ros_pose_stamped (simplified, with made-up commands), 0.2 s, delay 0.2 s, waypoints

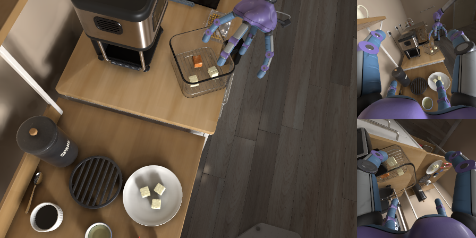R 498 -659 196, 27 58 -77, 35 69 64, 188, tips 0 -104 179, 103 0 179, 0 103 179, -103 0 179. L 736 -11 409, 0 -99 -13, -90 -6 42, 195, tips 0 110 179, 110 0 179, 0 -110 179, -110 0 179. Camera 577 -121 965, 5 -35 -93, -98 -21 2
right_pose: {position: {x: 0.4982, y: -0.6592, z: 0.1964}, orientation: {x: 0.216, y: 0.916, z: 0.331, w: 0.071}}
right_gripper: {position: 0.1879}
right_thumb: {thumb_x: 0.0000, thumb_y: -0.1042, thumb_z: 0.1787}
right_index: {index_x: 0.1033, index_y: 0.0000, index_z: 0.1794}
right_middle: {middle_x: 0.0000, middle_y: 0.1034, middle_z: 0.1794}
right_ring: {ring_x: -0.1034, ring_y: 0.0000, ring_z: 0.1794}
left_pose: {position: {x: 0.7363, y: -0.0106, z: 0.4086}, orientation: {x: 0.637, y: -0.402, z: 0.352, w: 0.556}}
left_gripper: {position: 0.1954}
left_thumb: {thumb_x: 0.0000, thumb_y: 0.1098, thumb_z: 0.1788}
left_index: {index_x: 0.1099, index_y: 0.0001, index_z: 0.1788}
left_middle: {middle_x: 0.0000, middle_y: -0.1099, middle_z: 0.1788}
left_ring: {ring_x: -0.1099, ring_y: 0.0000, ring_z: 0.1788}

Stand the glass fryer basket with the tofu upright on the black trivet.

right_pose: {position: {x: 0.4587, y: -0.7053, z: 0.1914}, orientation: {x: 0.248, y: 0.877, z: 0.397, w: 0.109}}
right_gripper: {position: 0.1596}
right_thumb: {thumb_x: 0.0000, thumb_y: -0.0919, thumb_z: 0.1787}
right_index: {index_x: 0.0855, index_y: 0.0000, index_z: 0.1791}
right_middle: {middle_x: 0.0001, middle_y: 0.0855, middle_z: 0.1791}
right_ring: {ring_x: -0.0855, ring_y: 0.0000, ring_z: 0.1791}
left_pose: {position: {x: 0.7358, y: -0.0112, z: 0.4089}, orientation: {x: 0.637, y: -0.402, z: 0.352, w: 0.556}}
